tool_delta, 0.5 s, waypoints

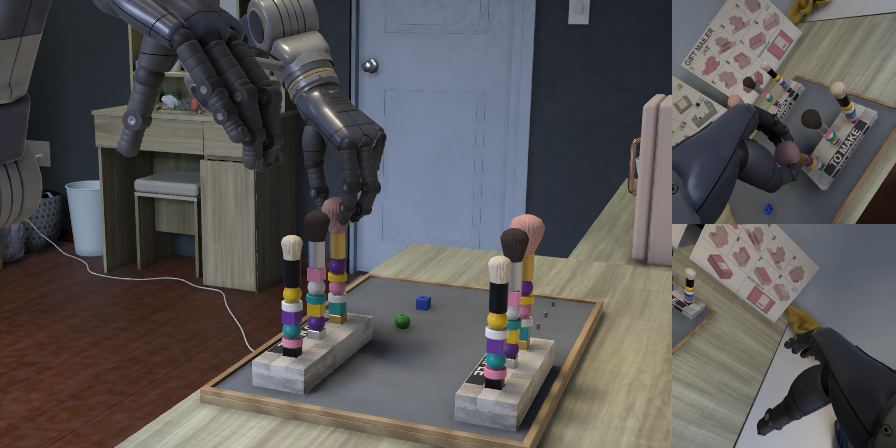R -102 100 704, 0 100 0, 92 0 -38, 96, tips 15 -12 123, 21 106 124, 4 106 125, -13 107 122, -28 104 102. L 3 223 1071, 0 100 1, -67 -1 74, 26, tips 15 -26 124, 24 -66 125, 6 -67 125, -10 -40 58, -21 -41 52. Base. Camera 1198, 0 22 98, 100 -1 0

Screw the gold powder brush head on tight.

R500500500 L499500500501500620485t501486497i499507498m500507498r499498498l500500500 B500500500
